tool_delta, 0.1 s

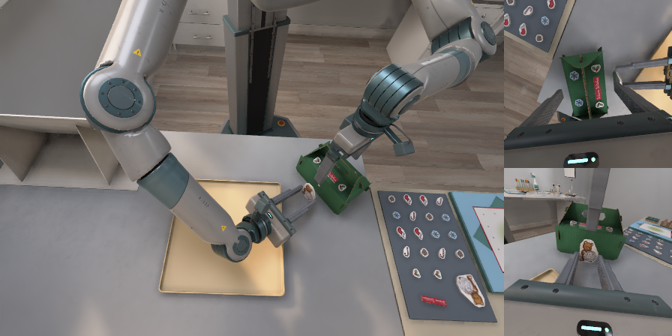R 172 607 255, 76 34 56, 59 0 -80, 44. L 253 536 316, 0 100 0, -82 0 -57, 126. Base. Camera 644, 3 87 49, 100 -4 0

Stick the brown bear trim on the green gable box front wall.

R507498532497500501497 L500499509 B500500500
